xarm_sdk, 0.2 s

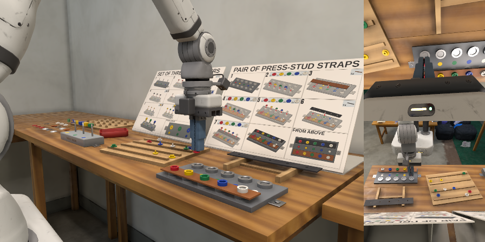R 517 82 63, 0 0 -100, 6 -100 0, 3. Camera 65 -409 212, 63 77 -13, 77 -64 -2
arm.set_servo_cartesian([517.5, 82.2, 63.3, 180.0, 0.0, 3.5])
arm.set_gripper_position(21)

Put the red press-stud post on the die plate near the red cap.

arm.set_servo_cartesian([518.8, 81.5, 50.0, 180.0, 0.0, 3.4])
arm.set_gripper_position(0)
